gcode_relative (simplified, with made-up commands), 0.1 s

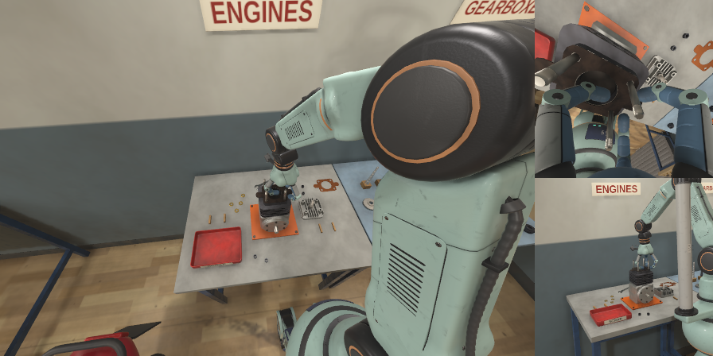R 417 81 205, -1 -9 -100, -2 -100 9, 41, tips 0 -29 133, 25 14 133, -25 14 133. Base. Head -8 50. Camera 47 199 744, 64 -9 -77, -14 -99 0

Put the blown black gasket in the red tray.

G91 G1 X-0.1 Y-0.1 Z-0.7 A0.0 B0.0 C0.0 S41.4
